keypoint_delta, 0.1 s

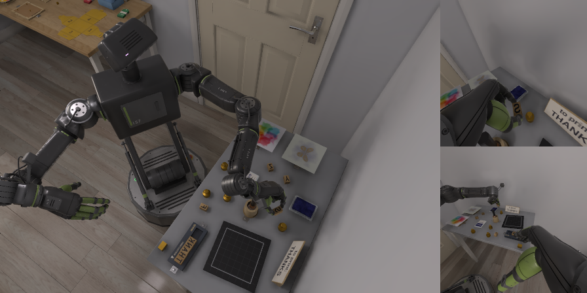R -395 820 354, 32 80 51, 85 0 -53, 96, tips 15 -12 123, 21 106 124, 4 106 125, -13 107 122, -28 104 102. L 195 969 364, 31 89 -34, -81 7 -58, 15, tips 15 -26 124, 16 -66 125, 7 -45 63, -10 -42 56, -22 -42 51. Base. Camera 1113, 0 84 54, 100 0 0

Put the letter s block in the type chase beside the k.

R500500500500500500500500500t500500500 L465500481500499501479501478t501487497i502513497m500500501r499500501l500500500 B500500500
